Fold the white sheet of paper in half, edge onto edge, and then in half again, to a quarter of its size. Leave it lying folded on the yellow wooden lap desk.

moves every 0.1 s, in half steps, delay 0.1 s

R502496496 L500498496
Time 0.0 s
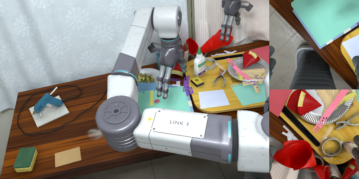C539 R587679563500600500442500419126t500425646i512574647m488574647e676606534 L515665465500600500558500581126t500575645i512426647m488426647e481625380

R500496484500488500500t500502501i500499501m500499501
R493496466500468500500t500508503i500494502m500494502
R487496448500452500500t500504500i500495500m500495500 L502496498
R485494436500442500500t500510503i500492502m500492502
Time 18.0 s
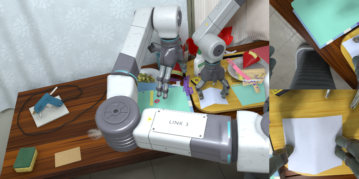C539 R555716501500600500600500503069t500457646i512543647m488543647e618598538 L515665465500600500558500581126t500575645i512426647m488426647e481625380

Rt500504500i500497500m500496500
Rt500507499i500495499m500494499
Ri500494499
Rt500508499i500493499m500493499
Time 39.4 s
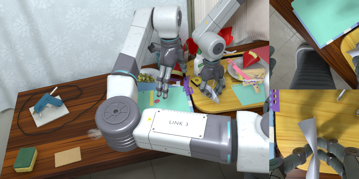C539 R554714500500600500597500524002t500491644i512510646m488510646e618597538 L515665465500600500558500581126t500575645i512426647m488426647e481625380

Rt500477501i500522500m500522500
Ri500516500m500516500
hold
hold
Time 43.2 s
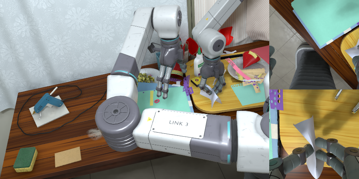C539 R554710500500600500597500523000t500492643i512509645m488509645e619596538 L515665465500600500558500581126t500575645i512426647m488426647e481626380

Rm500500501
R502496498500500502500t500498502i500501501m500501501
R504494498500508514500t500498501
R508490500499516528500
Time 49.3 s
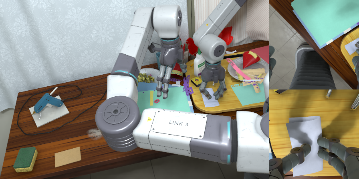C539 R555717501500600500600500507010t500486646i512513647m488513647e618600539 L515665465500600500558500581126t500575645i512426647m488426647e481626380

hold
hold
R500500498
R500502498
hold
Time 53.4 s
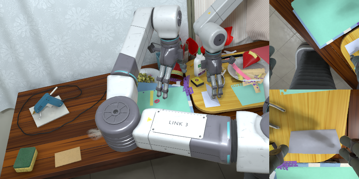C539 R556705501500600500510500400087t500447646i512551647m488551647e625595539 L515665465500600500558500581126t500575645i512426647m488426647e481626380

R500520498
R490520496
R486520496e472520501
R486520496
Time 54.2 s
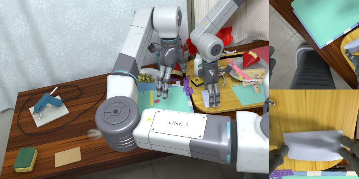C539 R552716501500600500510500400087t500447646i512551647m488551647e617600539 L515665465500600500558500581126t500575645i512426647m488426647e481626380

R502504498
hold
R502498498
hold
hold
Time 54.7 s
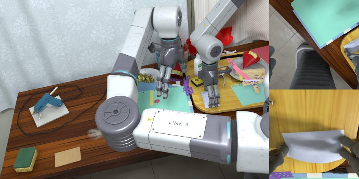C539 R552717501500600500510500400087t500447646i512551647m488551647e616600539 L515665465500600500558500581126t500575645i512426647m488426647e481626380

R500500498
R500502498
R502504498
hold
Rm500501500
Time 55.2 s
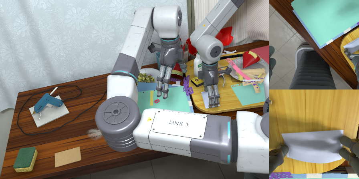C539 R552717501500600499510499400086t500447646i512551647m488551647e616601539 L515665465500600500558500581126t500575645i512426647m488426647e481626380

Ri500501500
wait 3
Rt500502500
Rt500505500i500497500m500497500
Rt500508500i500494500m500494500
Rt500510500i500492500m500492500
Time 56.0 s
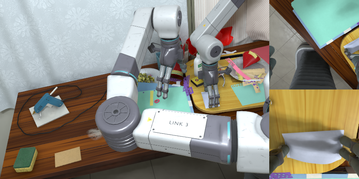C539 R552717501500600499510499400084t500449646i512551647m488551647e616601539 L515665465500600500558500581126t500575645i512426647m488426647e481626380

Rt500509500
Rt500508500i500493500m500493500
Rt500506500i500493500m500493500
hold
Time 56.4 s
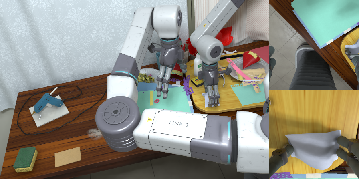C539 R552717500500600500510500400071t500457646i512546646m488545646e616601539 L515665465500600500558500581126t500575645i512426647m488426647e481626380

Rt500505500i500493500m500494500
Rt500503500
R502496498t500501500i500496500m500497500
R502494500t500495500i500503501m500503501
R500494500t500489500i500509500m500509500
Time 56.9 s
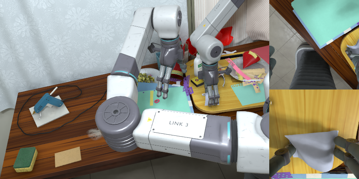C539 R552717500500600500510500400063t500460646i512540646m488540646e616601539 L515665465500600500558500581126t500575645i512426647m488426647e481626380

Rt500488500i500511500m500511500
R502492498
R504486498i500504500m500504500
R508478498
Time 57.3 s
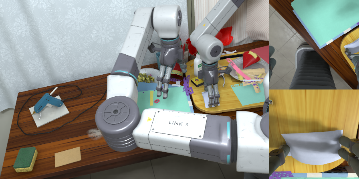C539 R552716501500600500510500400084t500449646i512550647m488550647e616600539 L515665465500600500558500581126t500575645i512426647m488426647e481626380

R514470500
R516464500
R514460500
R508462500
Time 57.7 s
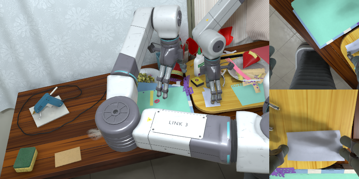C539 R555711501500600500510500400087t500448646i512551647m488551647e621597539 L515665465500600500558500581126t500575645i512426647m488426647e481626380

R502470498
R500482498
R500492498
hold
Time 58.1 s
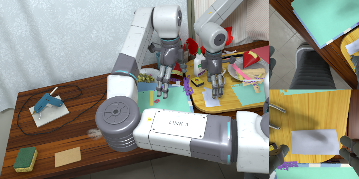C539 R556705501500600500510500400087t500448646i512551647m488551647e625595539 L515665465500600500558500581126t500575645i512426647m488426647e481626380

Rt500505500i500497500m500497500
Rt500511500i500492500m500492500
Rt500513500i500488500m500488500
Rt500509500i500488500m500488500
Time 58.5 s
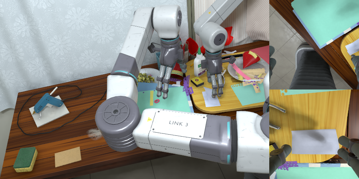C539 R556705501500600500510500400075t500455646i512547647m488547647e625595539 L515665465500600500558500581126t500575645i512426647m488426647e481626380

Ri500489500m500489500
Rt500503500i500495500m500495500
Rt500504500i500495500m500495500
Rt500505500
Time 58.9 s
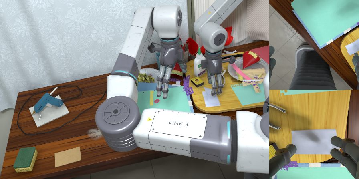C539 R556705501500600500510500400057t500462646i512536647m488536647e625595539 L515665465500600500558500581126t500575645i512426647m488426647e481626380

Rt500503500
Rt500502500i500499500m500499500
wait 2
R504506498
R508516498
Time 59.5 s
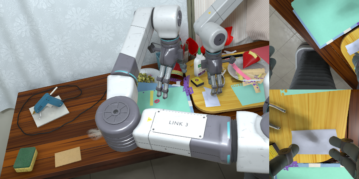C539 R556705501500600500510500400050t500466646i512533647m488533647e625595539 L515665465500600500558500581126t500575645i512426647m488426647e481626380

R510522498
R506522500
R502522498e490518506
R500524498e484520504
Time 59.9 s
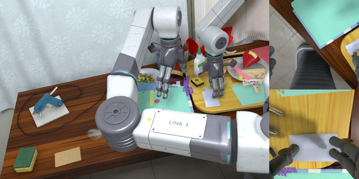C539 R557710501500600500510500400050t500466646i512533647m488533647e624596539 L515665465500600500558500581126t500575645i512426647m488426647e481626380

R496522498
R492520496
R494514496
R498510498
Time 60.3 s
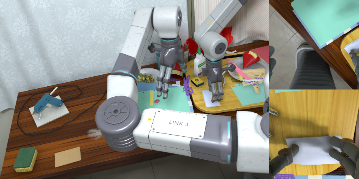C539 R556715501500600500510500400050t500466646i512533647m488533647e620599539 L515665465500600500558500581126t500575645i512426647m488426647e481626380

hold
hold
R502498498
hold
hold
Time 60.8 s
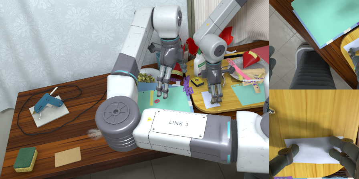C539 R556717501500600500510500400050t500466646i512533647m488533647e619600539 L515665465500600500558500581126t500575645i512426647m488426647e481626380

R500500498
R500502498
R500504498
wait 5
Rm500501500
Ri500501500
hold
Rm500501501
Rt500503500i500498501m500498501
Ri500499500m500499500
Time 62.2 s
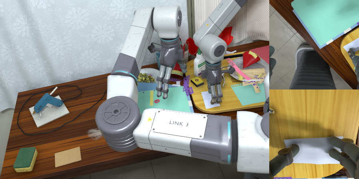C539 R556717501500600500510500400050t500466646i512533646m488533646e619600539 L515665465500600500558500581126t500575645i512426647m488426647e481626380

Rt500507499i500496500m500496500
Rt500510498i500493499m500493499
Ri500492499m500493499
Rt500506498i500493499m500493499
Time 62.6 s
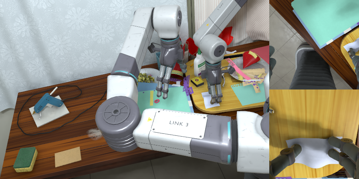C539 R555717501500600500510500400042t500472645i512531646m488530646e619600539 L515665465500600500558500581126t500575645i512426647m488426647e481626380

Rt500503500i500495500m500496500
Rt500501500i500497500m500498500
Rt500500501m500499501
hold
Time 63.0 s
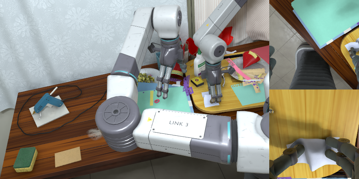C539 R555717501500600500510500400034t500475644i512527646m488526646e619600539 L515665465500600500558500581126t500575645i512426647m488426647e481626380

Rt500498501i500500501m500501501
Rt500494501i500504501m500505501
Rt500491501i500506501m500507501
Rt500492500i500507500m500508500
R504502498t500493500i500507501m500508501
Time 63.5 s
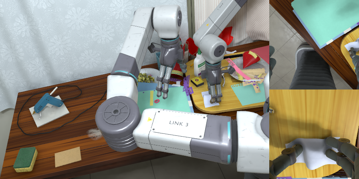C539 R555717501500600500510500400040t500471645i512528646m488528646e619600539 L515665465500600500558500581126t500575645i512426647m488426647e481626380

R504500498t500495500i500507501m500507501
Rt500495500m500507501
R502502498t500498500i500505501
hold
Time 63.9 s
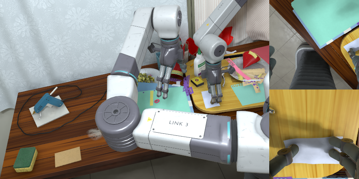C539 R556717501500600500510500400050t500465645i512533646m488533646e619600539 L515665465500600500558500581126t500575645i512426647m488426647e481626380

hold
R502492498i500505501m500505501
R504486498500498500500
R508480498500492500500t500500501i500501500m500499500
R512478498502484500500t500503500i500497499
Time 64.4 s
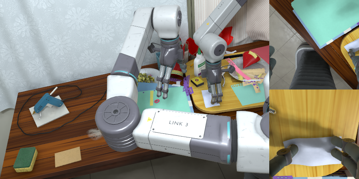C539 R556716501500600500510500401056t500464645i512537647m488537647e620600539 L515665465500600500558500581126t500575645i512426647m488426647e481626380

R518478500502478500500t500506499i500494499m500494499
R520482500500476500500t500501500i500498500m500498500
R514490498500484500500m500499500
R506496498
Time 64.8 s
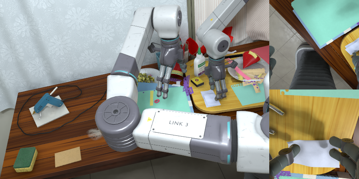C539 R559712501500600500525500403048t500468645i512533646m488533647e625598540 L515664465500600500558500581126t500575645i512426647m488426647e481626380

hold
hold
R500498500500492500500t500502500i500497500m500497500
R500502502500486500500t500504499
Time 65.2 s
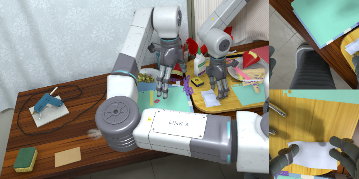C539 R560712501500600500527500404051t500466646i512534647m488534647e625598540 L515665465500600500558500581126t500575645i512426647m488426647e481626380

R500508502500486500500t500502500m500498500
R500510502500488500500
R500512500
R500512498
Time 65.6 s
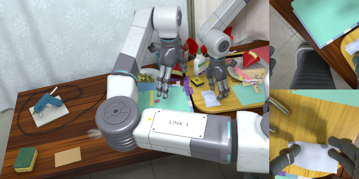C539 R559714502500600500537500407046t500468645i512531647m488531647e625599540 L515665465500600500558500581126t500575645i512426647m488426647e481626380

R502512498
R502508498
hold
R500500498
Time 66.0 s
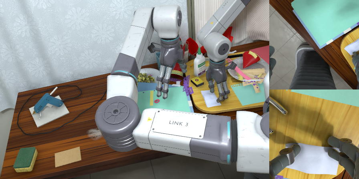C539 R560717502500600500537500407046t500468646i512531647m488531647e623600540 L515665465500600500558500581126t500575645i512426647m488426647e481626380

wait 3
R502500498
hold
R502502498
R500504498
hold
hold
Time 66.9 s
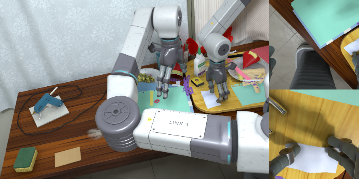C539 R559717502500600500537500407046t500468646i512531647m488531646e623600540 L515665465500600500558500581126t500575645i512426647m488426647e481626380

hold
Rt500501500i500499500m500499500
R502502498t500505499i500496499m500497499
Rt500508498i500494499m500494499
Rt500509498i500493499m500493499
Rt500508498i500494499m500494499
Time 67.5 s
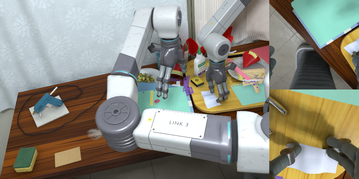C539 R559717502500600500537500407040t500471645i512528646m488529646e623600540 L515665465500600500558500581126t500575645i512426647m488426647e481626380

Rt500505499m500494499
Rt500503500i500498500m500496500
Rt500501501i500500501
Rt500500501i500501501m500498501
Rt500499501
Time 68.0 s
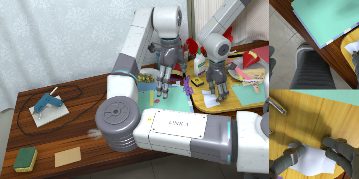C539 R559717502500600500537500407032t500476645i512523646m488526646e623600540 L515665465500600500558500581126t500575645i512426647m488426647e481626380

Rt500496500i500504500m500501500
Rt500493501i500507501m500504501
Rt500492501i500507501m500506501
Rt500493501i500507501m500506501
Rt500494500i500506500m500506500
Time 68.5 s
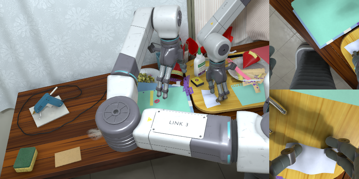C539 R559717502500600500537500407041t500470645i512528646m488528646e623600540 L515665465500600500558500581126t500575645i512426647m488426647e481626380

Rt500495500i500506500m500506500
R502500498m500506501
Rt500497501
Rm500504501
Rt500501500i500499500m500500501
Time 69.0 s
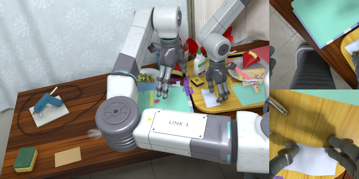C539 R559717502500600500537500407049t500466645i512534646m488532646e623600540 L515665465500600500558500581126t500575645i512426647m488426647e481626380

Rt500505499i500495500m500496500
Rt500509498i500492499m500493499
Ri500492499m500493499
hold
R500496498t500501500i500498500
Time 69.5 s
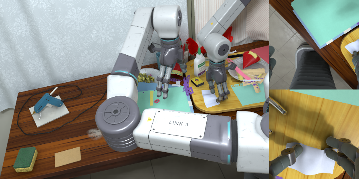C539 R559717502500600500537500407037t500473644i512527646m488527646e623600540 L515665465500600500558500581126t500575645i512426647m488426647e481626380

R500488498t500500501
R502482498m500499501
R502478498500494500500t500499501i500501501m500500501
R502476498500490500500i500500501
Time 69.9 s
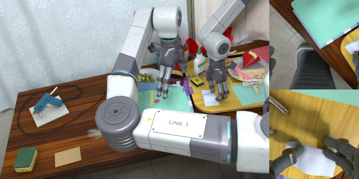C539 R559716502500600500537500407034t500474644i512525646m488524646e624599540 L515665465500600500558500581126t500575645i512426647m488426647e481626380

R502480498500488500500t500494501i500506501m500507501
R502490498502488500500m500507500
Ri500505500
Rt500498500
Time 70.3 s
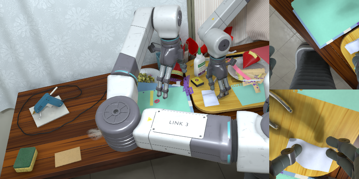C539 R560712502500600500545500411042t500470645i512529647m488529647e626598540 L515665465500600500558500581126t500575645i512426647m488426647e481626380

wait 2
R500496498t500501500i500499500m500499500
Rt500507500i500493500m500494500
Rt500511500i500489500m500489500
Rt500503499i500497499m500497499
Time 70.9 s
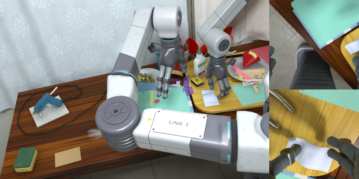C539 R560712502500600500545500411040t500472646i512528647m488529646e626598540 L515665465500600500558500581126t500575645i512426647m488426647e481626380

Rt500501500i500499500m500499500
Rt500503500i500497500m500496500
Rt500503500i500498500m500498500
Rt500501500i500499500m500500501
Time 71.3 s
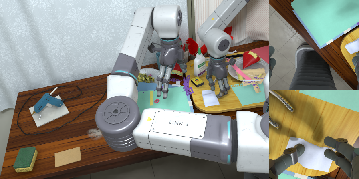C539 R560712502500600500545500411030t500476645i512523647m488523646e626598540 L515665465500600500558500581126t500575645i512426647m488426647e481626380

Rm500501500
Rt500503499i500497499m500498499
Rt500502500i500497500m500497500
Rt500502500i500498500m500498500
Rt500499501i500501501m500501501
Rt500501500i500499500m500499500
Rt500500501i500499500
Rt500500501i500499500
Rt500499500m500499500
hold
Rt500500499
hold
R500498496500510500500
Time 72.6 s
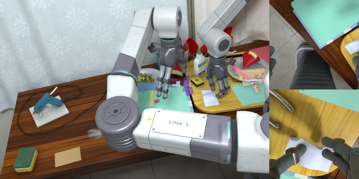C539 R560712502500600500545500411025t500478646i512520647m488521646e626598540 L515665465500600500558500581126t500575645i512426647m488426647e481626380

R498502492500520500500
R498506492500518500500
R498508496
R500510498500502500500
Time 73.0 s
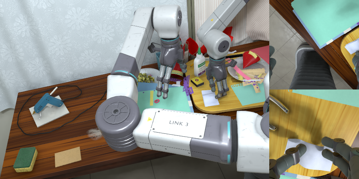C539 R559713501500600500536500407025t500478645i512520647m488520646e624598540 L515665465500600500558500581126t500575645i512426647m488426647e481626380

R502512498
R502510498
R500508498
hold
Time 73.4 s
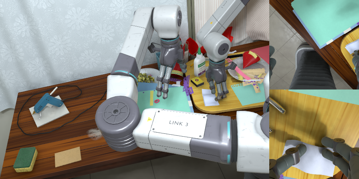C539 R559716502500600500535500406025t500478645i512520647m488520646e622599540 L515665465500600500558500581126t500575645i512426647m488426647e481626380

R502500498
R502498498
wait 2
R500500498
hold
R502502498
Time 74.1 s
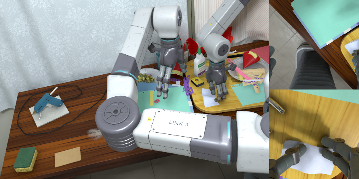C539 R559717502500600500535500406025t500478645i512520647m488520646e622599540 L515665465500600500558500581126t500575645i512426647m488426647e481626380

hold
R502502498t500500501
Rm500501501
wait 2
R502492498
R502484498
